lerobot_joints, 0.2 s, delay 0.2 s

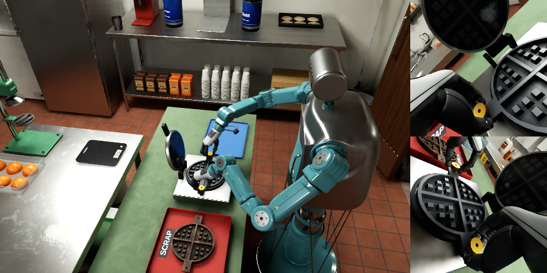R joints 57 36 -62 92 57 -56 3, 539 -124 88, 1 0 -100, 71 71 0, 25, tips 15 28 124, 22 69 126, 4 66 126. L joints 43 21 -49 100 14 -84 49, 538 113 90, 1 -1 -100, -100 -1 -1, 25, tips 15 -27 125, 21 -67 126, 4 -67 127. Torso joints 336. Base. Camera 328 1083 1221, 15 -75 -64, -98 -18 -2
{"right_j1.pos": 56.6, "right_j2.pos": 35.8, "right_j3.pos": -61.7, "right_j4.pos": 92.2, "right_j5.pos": 56.8, "right_j6.pos": -56.3, "right_j7.pos": 3.1, "right_grip.pos": 26, "right_thumb_x.pos": 15.3, "right_thumb_y.pos": 27.9, "right_thumb_z.pos": 124.4, "right_index_x.pos": 22.0, "right_index_y.pos": 68.9, "right_index_z.pos": 126.2, "right_middle_x.pos": 4.3, "right_middle_y.pos": 66.1, "right_middle_z.pos": 126.4, "left_j1.pos": 43.5, "left_j2.pos": 21.4, "left_j3.pos": -48.5, "left_j4.pos": 99.8, "left_j5.pos": 14.2, "left_j6.pos": -83.6, "left_j7.pos": 49.4, "left_grip.pos": 26, "left_thumb_x.pos": 15.1, "left_thumb_y.pos": -27.3, "left_thumb_z.pos": 124.9, "left_index_x.pos": 21.4, "left_index_y.pos": -66.6, "left_index_z.pos": 125.8, "left_middle_x.pos": 3.6, "left_middle_y.pos": -67.1, "left_middle_z.pos": 126.6, "t1.pos": 336.4, "forward.pos": 0.0, "left.pos": 0.0, "turn_left.pos": 0.0}

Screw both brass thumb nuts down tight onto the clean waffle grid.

{"right_j1.pos": 56.7, "right_j2.pos": 40.6, "right_j3.pos": -61.9, "right_j4.pos": 93.3, "right_j5.pos": 61.0, "right_j6.pos": -54.7, "right_j7.pos": 0.0, "right_grip.pos": 41, "right_thumb_x.pos": 15.2, "right_thumb_y.pos": 19.6, "right_thumb_z.pos": 124.4, "right_index_x.pos": 21.4, "right_index_y.pos": 74.5, "right_index_z.pos": 124.6, "right_middle_x.pos": 4.2, "right_middle_y.pos": 74.5, "right_middle_z.pos": 124.7, "left_j1.pos": 42.0, "left_j2.pos": 19.3, "left_j3.pos": -50.7, "left_j4.pos": 103.5, "left_j5.pos": 11.3, "left_j6.pos": -87.7, "left_j7.pos": 52.4, "left_grip.pos": 42, "left_thumb_x.pos": 14.9, "left_thumb_y.pos": -18.3, "left_thumb_z.pos": 124.9, "left_index_x.pos": 21.6, "left_index_y.pos": -74.4, "left_index_z.pos": 125.1, "left_middle_x.pos": 4.2, "left_middle_y.pos": -74.3, "left_middle_z.pos": 124.6, "t1.pos": 336.2, "forward.pos": 0.2, "left.pos": 0.1, "turn_left.pos": 0.0}
